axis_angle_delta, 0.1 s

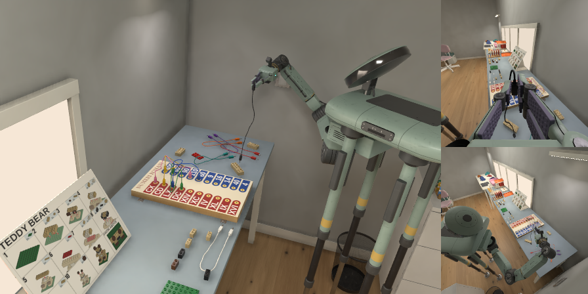R 672 104 1213, -26 93 -25, 96 27 0, 11. Base. Camera -531 1322 1749, 67 -57 -47, -62 -78 7

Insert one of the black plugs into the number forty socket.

position: -1.2 0.3 -5.4; rotation: -0.14 0.03 0.99 5.0; gripper: 0.0
base: 0.0 0.0 0.0
